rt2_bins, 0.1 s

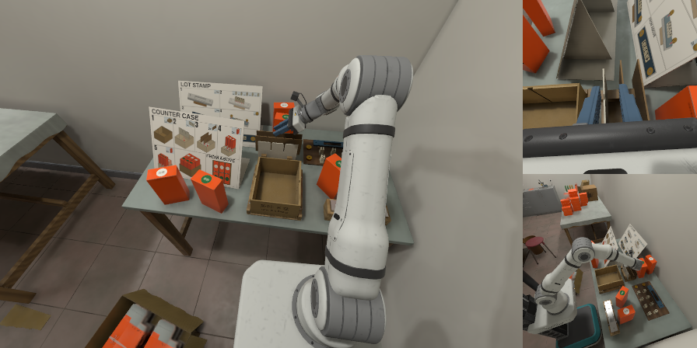R 669 147 206, 5 76 -65, 100 -4 2, 24. Base. Camera -1 156 750, 62 5 -78, 8 -100 0

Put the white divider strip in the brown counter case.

0 125 127 117 128 128 128 199 128 128 128
